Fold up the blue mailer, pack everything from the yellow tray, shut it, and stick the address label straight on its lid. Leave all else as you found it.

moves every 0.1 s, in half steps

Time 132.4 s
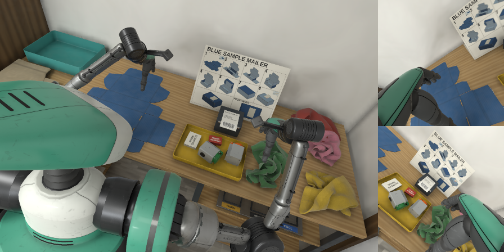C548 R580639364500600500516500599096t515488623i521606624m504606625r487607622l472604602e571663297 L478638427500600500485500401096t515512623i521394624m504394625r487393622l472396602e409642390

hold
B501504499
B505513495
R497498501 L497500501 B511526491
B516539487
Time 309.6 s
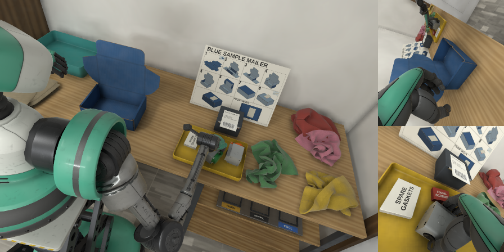C548 R550706399500600500560500580065t515504625i521586626m504583625r488582621l473587610e505673301 L381666452511588545403500525031t515476624i521430625m504430625r487430622l473428609e323667378

R501474498i500501500m500495500r500495500
R500454500t500508500i500498500m500499500r500498500
R499442502t501527498i500490499m500497499l500499500
R499458502t503540493i500481498m500493498
R500480500t503540492i500479497m501490497r500494499l500498501
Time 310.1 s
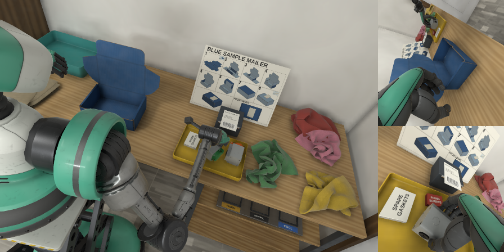C548 R550696398500600500560500580061t515508625i521586625m504582625r488581621l472589609e507671302 L381666452511588545403500525031t515476624i521430625m504430625r487430622l473428609e323667378

Rt503540491i500475496m501486497l500497501
hold
Rt502540491l500499500
R500476500i499476497r500494500
R500434500500498500500
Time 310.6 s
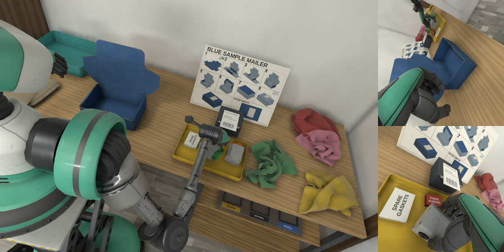C548 R550693398500600500560500580060t516508625i521585625m504581625r488579621l472587610e508671302 L381666452511588545403500525031t515476624i521430625m504430625r487430622l473428609e323667378

R493402505500496500500
R479394513500492500500
R456412525500490500500
R431444541500488500500
R411474551500490500500t500541491r501493499l500499500
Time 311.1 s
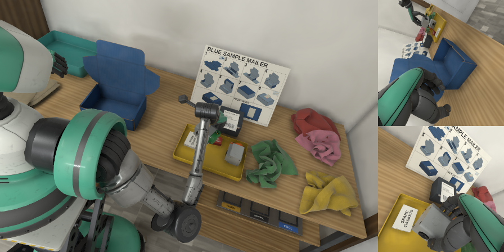C548 R540673404500600500553500585060t516508625i520585625m504581625r487579622l472587610e516667309 L381666452511588546403500524031t515476624i521430625m504430625r487430622l473428609e323667378

R402490554500490500500
R401496556500490500500
R401498556501488503500
R401498556501488503500
R399498555501488503500
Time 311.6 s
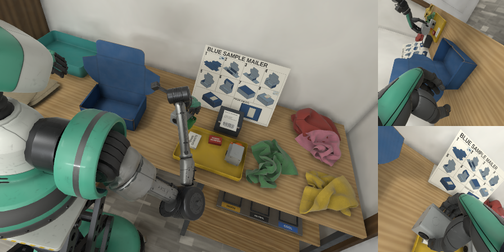C548 R515672418500600499546500589060t516508625i521585625m504581625r488579622l472586610e519666322 L381666452511588546403500524031t515476624i521430625m504430625r487430622l473428609e323667378

R401498556502490501500
R401500556502490501500
R400500553502490501500
R398498550502488501500
R397498547501488503500
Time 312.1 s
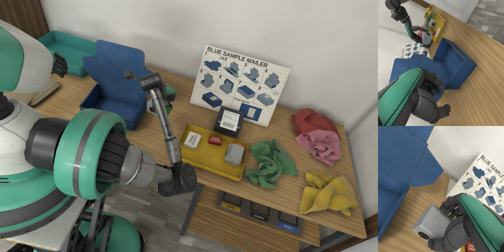C548 R490673432501600500537500593060t516508625i521585625m504581625r488579622l472586610e514668341 L381666452511588545403500524031t515476624i521430625m504430625r487430622l473428609e323667378

R396498544501490503500
R395498539502490501500
R392496532502488501500
R391496530502488501500
R391498530500490500500
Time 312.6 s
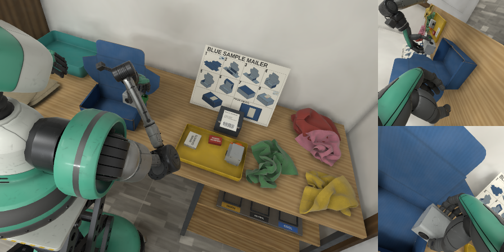C548 R463672441500600500529500596060t516508625i521585625m504581625r488579622l472586610e501669358 L381666452511588545403500524031t515476624i521430625m504430625r487430622l473428609e323667378

R391498530500490500500
R391498530501490503500t499541491i500476497l500499500
R391498530501490503500
R391498530502488501500e456472553
R402516529502490501500e485458551
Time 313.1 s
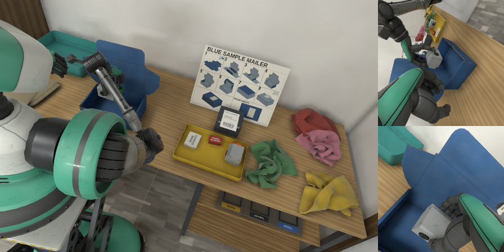C548 R435673449501600500520500598060t514508625i521585625m504581625r488580622l473585610e485666372 L381666452511588545403500524031t515476624i521430625m504430625r487430622l473428609e323667378

R427550527500494500500e504462537
R457558519499496502500e503484515 L501498498
R482536508e502498501
Re502502497
hold
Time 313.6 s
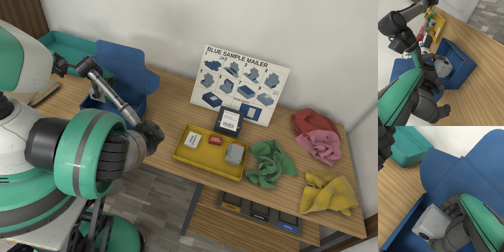C548 R427681453500600499518501598060t514508625i521585625m504581625r488580622l473585610e485661376 L381665452511588546403500525031t515476624i521430625m504430625r487430622l473428609e323667378

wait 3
R502498501
R502498501t502541491r500493499l500499500
R502498501
hold
hold
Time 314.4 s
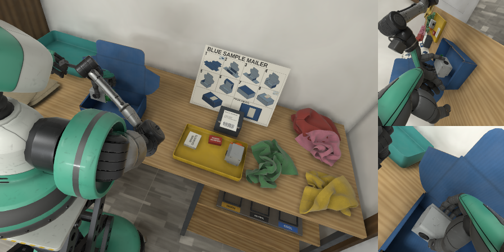C548 R428681453500600499518501598060t515508625i521585625m504581625r488580622l473584610e485662376 L381665452511588545403500525031t515476624i521430625m504430625r487430622l473428609e323667378

R500544500
R500590500
R498614499 L500500500
R498600499
R498570499e502514485
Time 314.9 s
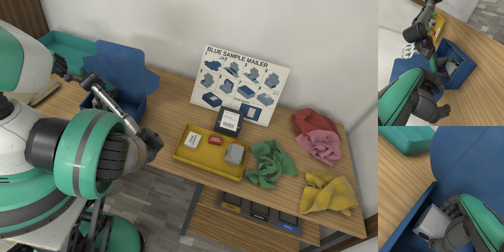C548 R428701453500600499517501598060t515508625i521585625m504581625r488580622l473584610e485667371 L381665452511588545403500525031t515476624i521430625m504430625r487430622l473428609e323667378

R498540499t501532495i500482499m500491499r500495499
R499530497t500512500i500495500m500498500r500499500
Rt500501500i500501500m500501500r500501500
R501526498t500499500i500502500m500502500r500502500l500502500
Rt500499500i500502500m500502500r500502500l500501500
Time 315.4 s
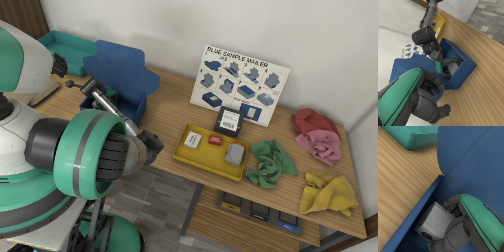C548 R428706453500600499517501598065t514505624i521586625m504582625r487581621l473584610e485668370 L381666452511588545403500524031t515476624i521430625m504430625r487430622l473428609e323667378

Rt500499500i500502500m500502500r500503500l500503500
R499490497t500497500i500504500m500505500r500506500l500504500
R500454500t501499500r500506500
R502412501t501501500l500502499
R502386501i500499500r500502500
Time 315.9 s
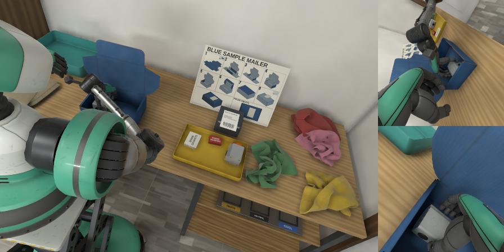C548 R428698453500600500518500598071t515503624i521591625m504588625r487588621l473588610e485666372 L381665452511588545403500525031t515476624i521430625m504430625r487430622l473428609e323667378

R506386497t500502500i500497500
R529406489500502500500e520472518
R561432482501504498500t499500500i500500499m500502500r500502500l499505499
R590464476t500499500i500501500
R605488470498504499500t500498500i500503500m500503500r500502500l499505498
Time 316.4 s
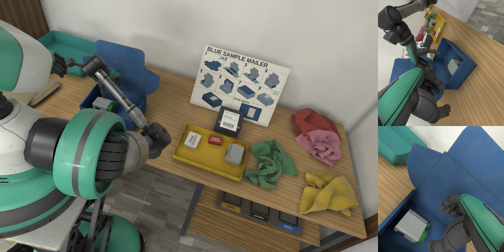C548 R438677450500600501520499598070t515505624i521589625m504589625r487590621l472590609e493661373 L381665452512588545403500525031t515476624i521430625m504430625r487430622l473428609e323667378

R611500467
R613500468498504499500t500498500i500502500m500502500r500502500l500502499
R611500467500504500500t500498500r500502500l501500500e581490436
R611502467500504500500t500497500i500502500m500502500r500503500l501500500
R611502467498504499500i500502500l500501500
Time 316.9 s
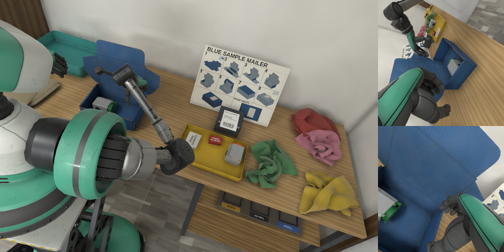C548 R466677441500600500523500597076t515501624i521592625m504592625r487593622l473593608e513661357 L381666452512588545403500525031t515476624i521430625m504430625r487430622l473428609e323667378

R611502467498504499500t500498500i500502500m500503500r500502500l500502499
R610502464500504500500t500498500i500502500r500502500l499503499
R609506463500504500500t500498500i500503500m500503500r500503500l500503499
R609508463498504499500t500498500e560446415
R610512461498504499500t500498500i500502500m500502500r500502500l500503499
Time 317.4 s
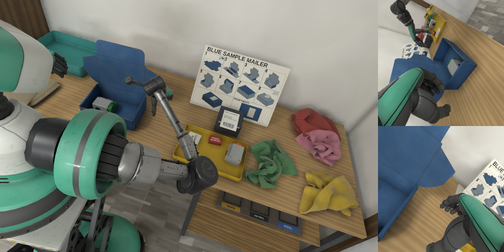C548 R494678432500600500526500597083t515498624i521596625m504596625r487596622l473596607e529652336 L381665452512588545403500525031t515476624i521430625m504430625r487430622l473428609e323667378

R609514459498504499500t500498500i500502500m500502500r500502500
R604516458500504500500t500498500i500502500m500502500r500502500l499502499
R590512464500504500500t500498500i500502500m500502500r500502500l500502499
R572510470
R561508475498502499500e507458463
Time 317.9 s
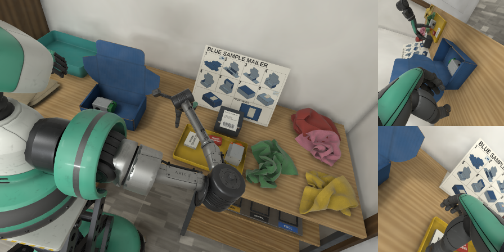C548 R518681423500600500529500596089t515495624i521599625m504599625r487599622l472599605e539630318 L381665452512588546403500525031t515476624i521430625m504430625r487430622l473428609e323667378

R569508473498504499500t500498500i500502500m500502500r500502500l500501499e489520455
R592512465
R608514456501506498500t500498500i500502500m500503500r500503500l499502499
R612516453499506497500
R610514457t501498500i500502500m500503501r500503500l500502499
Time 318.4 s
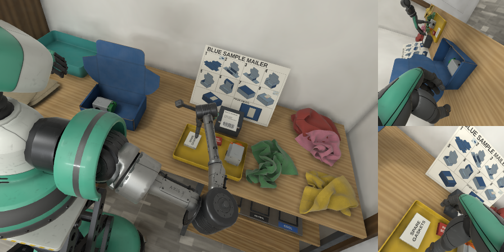C548 R540684414500600500532500595095t515492624i521602625m504602625r487602622l472602604e533640305 L381665452512588545403500525031t515476624i521430625m504430625r487430622l473428609e323667378

R609512459498504499500m500502500
R607514458t500498499i500502499m500502500r500502500l500502499
R607516458498504499500l500501500
R607514458498504499500t500497499i500502499m500503500r500502500l500501499e499500495
R606512459501506498500e503494499
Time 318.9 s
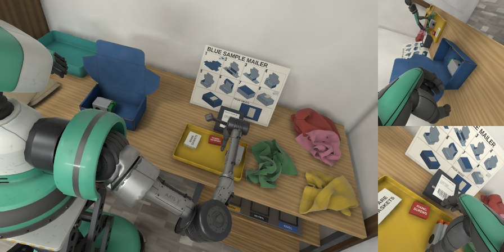C548 R568687403499600500534501594096t515489623i521605624m504605625r487605622l472603603e531643301 L381665452512588545403500525031t515476624i521430625m504430625r487430622l473428609e323667378

R583510467
R544504484
hold
R497500501498500499500
R498500499
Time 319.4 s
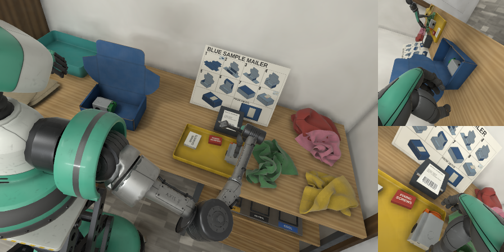C548 R579688399500600500536500593096t515488623i521605624m504607625r487606622l473601604e531643302 L381665452511588545403500525031t515476624i521430625m504430625r487430622l473428609e323667378

hold
hold
hold
hold
hold
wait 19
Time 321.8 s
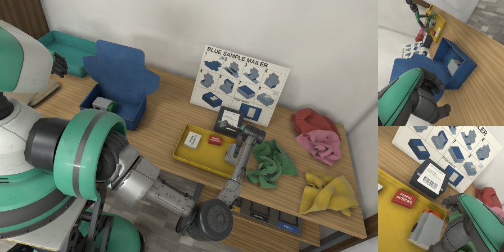C548 R579689399500600500536500593096t515488623i521605624m504607625r487606622l473602604e531643302 L381665452511588545403500525031t515476624i521430625m504430625r487430622l473428609e323667378

R503522499500498500500
R505546496
R505556496500498500500
R501552498
R500540500
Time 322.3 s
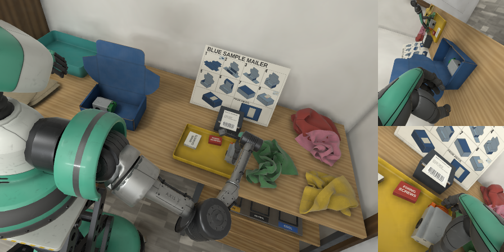C548 R579700399500600499535501594096t515488623i521605624m504607625r487606622l473602604e531645302 L381665452511588545403500525031t515476624i521430625m504430625r487430622l473428609e323667378

R498528499
R498514499
R500506500
hold
Rt500508502i500492502m500497500r501497500l500497502
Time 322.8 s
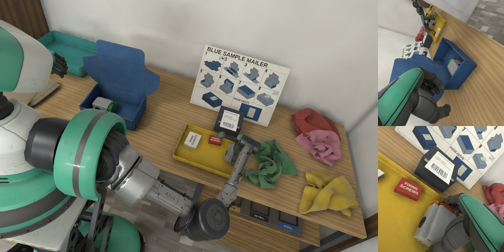C548 R580702398500600500535500594096t515488623i521605624m504606625r487606622l473602604e530646303 L381665452511588545403500525031t515476624i521430625m504430625r487430622l473428609e323667378

Rt500510502i500490502m500495500r501495500l500495503
Rt500507501i500497501m500495500
Rt500501500m500495500r500495500l500496502
R498498499m500495500r500495500l500495502
R498496496m500495500r500495500
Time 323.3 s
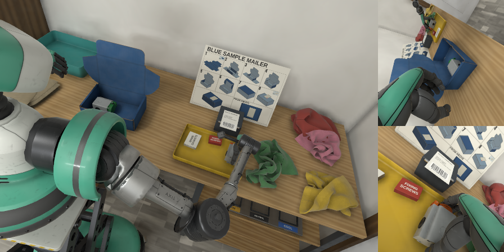C548 R579702398500600500535500594094t515492624i521603625m504598625r488598622l473593608e530646303 L381665452511588545403500525031t515476624i521430625m504430625r487430622l473428609e323667378

R495494493m500495500r500495500l500496501
R493494492t499505501i500498501m501500500l499502499
R492496491t500521503i499491502m500497500r500499500
R491500492t501537501i499482502m500493500r500497500
R491504492t501531501i499484502
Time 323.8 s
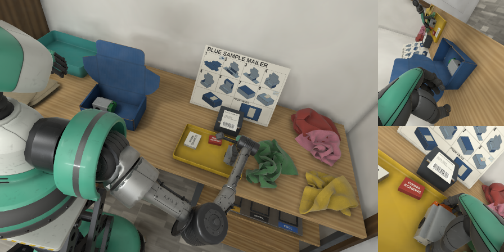C548 R577702396500600500535500594085t516499625i521599625m504598625r487597621l472594607e529646300 L381665452511588545403500525031t515476624i521430625m504430625r487430622l473428609e323667378

Rt500506501i500496501m500497500r500498500l500499500
Rt499493499i501502500m501500500r500499500
Rt499493499i501503500m500501500r501500500l501500500
Rt499494499m500502500r501501500l501500501
Rt500496499i500502499m500503500r500502500
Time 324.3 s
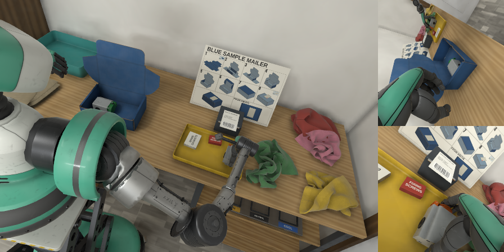C548 R577702396500600500535500594096t516491624i522605625m504599625r488598621l473594607e528647300 L381665452511588545403500525031t515476624i521430625m504430625r487430622l473428609e323667378

Rt500495498i500501499m500507500r500506500l500504498
Rt500496499i499502499l499508496
Rt500499500i499501500r500506500l499511495
Rr500504500l500506497
Rl500502499
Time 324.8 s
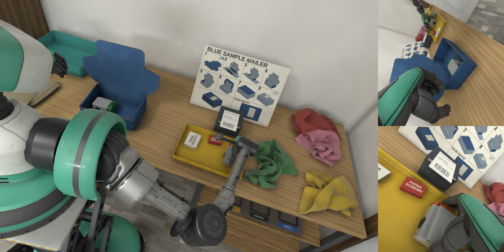C548 R577702396500600500535500594096t516487623i521606624m504606625r488607621l472604602e528647300 L381665452511588545403500525031t515476624i521430625m504430625r487430622l473428609e323667378

Rl500501500
hold
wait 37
R500494500t499502500i500499500m500499500r500499500l499500500
R501466498500494500500t500501500m500500501l499501500
R499438497500486500500t500501501i500499501m500499500r500498500l499500500
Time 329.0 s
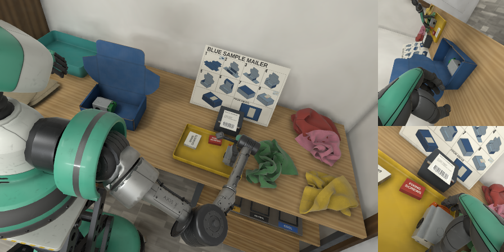C548 R577698396500600500532500595096t515489623i521605624m504606626r488606621l472603603e529646299 L381665452511588545403500525031t515476624i521430625m504430625r487430622l473428609e323667378

R498444499502474501500m500499500
R498474499502466501500t500502501i500498501m500497500r500498500l500499501
R500492500500462500500m500498500
R500496500500460500500t500503501i500499500m500498500r500498500
R500494500500460500500t500506501m500501500l500499500
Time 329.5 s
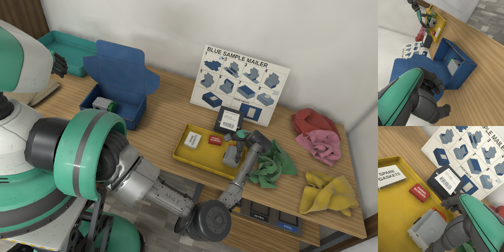C548 R577692396500600500502500600096t515491624i521602625m504603625r488603621l472601604e531644302 L381665452511588545403500525031t515476624i521430625m504430625r487430622l473428609e323667378

R498494499500460500500t500511502i500497501m500499500r500498500l500499501e514484520
R498496499499462502500t499501500i500498500
R498496499499462502500t500505501i500495501m500497500r500497500
R498496499500460500500t500497499i500501500m500498500
R498496499500460500500t500499499i500503498m500496500r500497500l500498501
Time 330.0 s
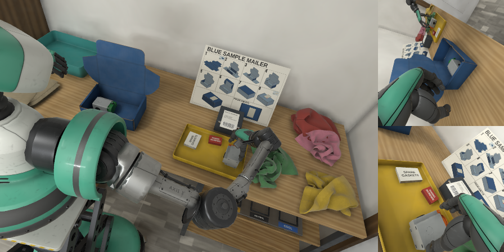C548 R576691395500600500468500595086t515497625i521597627m504601625r488600621l472600605e534640308 L381665452511588545403500525031t515476624i521430625m504430625r487430622l473428609e323667378

R498496499500460500500
R498494499500462500500t500501500m500496500r500498500
R497496501500462500500t500501500m500498500l500499501
R497496501499460502500t500502500i501504498m500498500r500498500l500498501
R497494501499460502500t500506501i501505499
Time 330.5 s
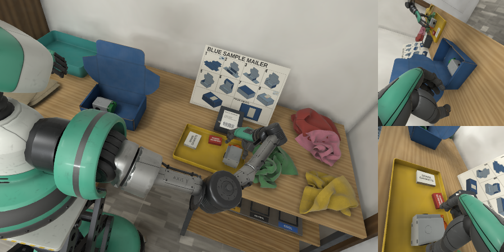C548 R576690395500600500438500578083t515498625i521595627m504596625r488597621l472596606e537636317 L381665452511588546403500524031t515476624i521430625m504430625r487430622l473428609e323667378

R500492500500462500500t500516501i500499500m500496500r500498500
R500494500500462500500t500501500i500503499m500498500r500498500l500499500
R498496499500460500500t500497499i500496499m500497500r500497500l500498501
R497494501500460500500t500499499i500503499
R499494502500460500500t500512500i500498501m500496500r500498500
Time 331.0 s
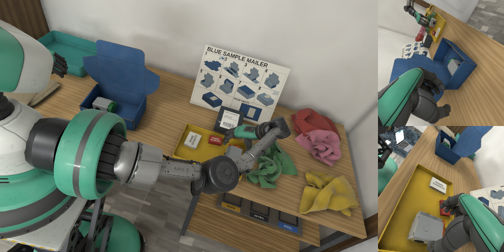C548 R576689395500600500415500553075t515505625i521597626m504592625r488593621l473594608e537637330 L381665452511588546403500525031t515476624i521430625m504430625r487430622l473428609e323667378

R499496502500462500500t500499500i500499499m500499500r500498500l500499500
R499500502500464500500i500498499
R498500499498478499500t500494500i500497499
Rt500510500i500501501m500497500
Rt500499500i500501500m499500500
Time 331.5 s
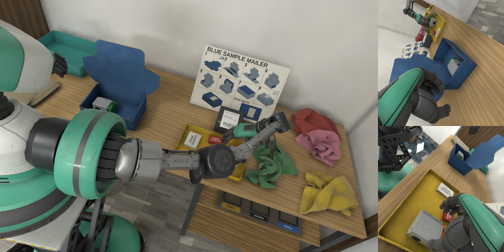C548 R576688394500600500406500535069t515509625i521595626m504590625r488592621l473592608e536636340 L381665452511588545403500525031t515476624i521430625m504430625r487430622l473428609e323667378

R500500500500500500500t500500499i500499500m500499500
Rt500494499i500496499m500501500
hold
R499516497m500501500
R494544494500502500500
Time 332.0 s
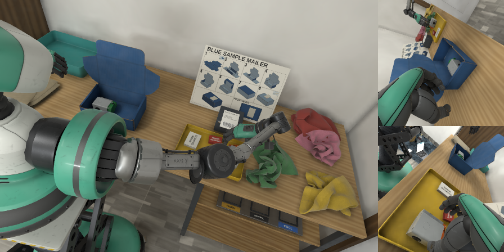C548 R576691394500600500406500535072t515503624i521591626m504591625r488592621l473592608e535636340 L381665452511588545403500525031t515476624i521430625m504430625r487430622l473428609e323667378

R492566493
R495572497502502501500
R497560501
R499542502
R500522500
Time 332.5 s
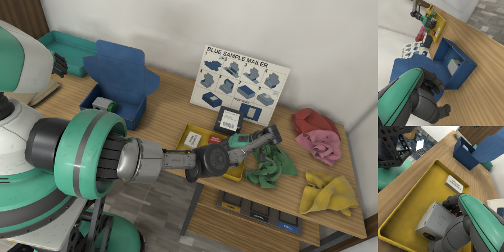C548 R575705394500600500407500536073t515503624i521591626m504591625r488592621l473592608e533641343 L381665452511588545403500525031t515476624i521430625m504430625r487430622l473428609e323667378

hold
hold
hold
Rt500506500i500496500m500495500r500494500l500490502
hold
Rt500506500i500496500m500495500r500494500
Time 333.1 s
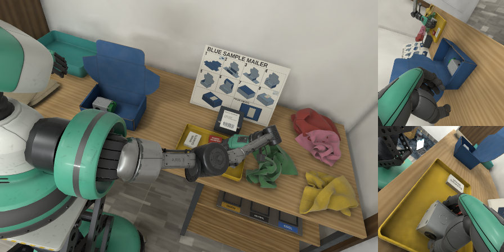C548 R575706394500600500407500536066t515507624i521588625m504587625r488587621l473584609e533641344 L381665452511588545403500525031t515476624i521430625m504430625r487430622l473428609e323667378

R500500500t500499500i500496500m500495500r500495500l500496500
R500494500i500501500m500495500r500495500l500497500
R500482500i500501500m500495500r500495500l500497500
R501464498t500503500i501500500m500500499l500501500
R501446498t501519499i500491500m500498499
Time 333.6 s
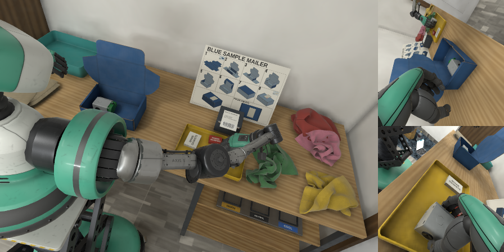C548 R575702394500600500407500536065t515505624i521588625m504582625r488580621l473580610e533640342 L381665452511588545403500525031t515476624i521430625m504430625r487430622l473428609e323667378

R501448498t502534496i500483499m500493499
R500468500t502543491i499477497m500489498r500495500
Rt502540491m500488498
Rt502541490i499475497m500487498r500493499l500499500
hold
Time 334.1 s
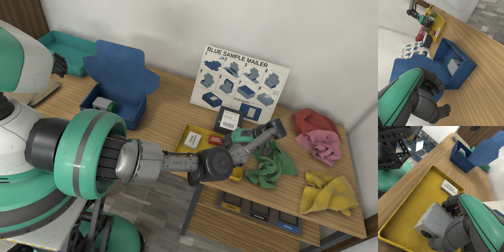C548 R575696394500600500407500536060t516509625i521587625m503582625r488580622l473581610e535639339 L381665452511588545403500525031t515476624i521430625m504430625r487430622l473428609e323667378

R498492499
R498454499
R497414501
R487394506500498500500e516464472
R468400512
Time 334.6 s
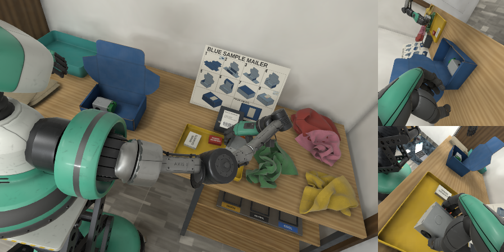C548 R574682394500600501406500535060t516509625i520587625m503582625r487580621l473581610e537635335 L381665452511588545403500525031t515476624i521430625m504430625r487430622l473428609e323667378

R440428524
R415460536499498502500t500541490i500475497
R401486545499496502500
R398494545
R396498544502498501500
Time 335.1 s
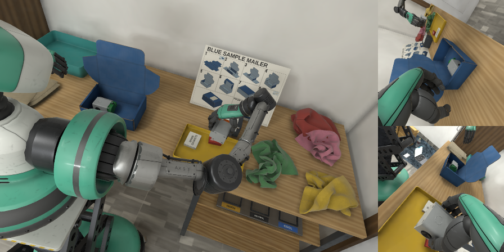C548 R554672403500600499406501533060t515509625i520587625m503582625r487580621l473581610e538634328 L381665452511588545403500524031t515476624i521430625m504430625r487430622l473428609e323667378

R397498547502498501500
R397500547
R396500549502498501500
R397498547
R397498547502498501500
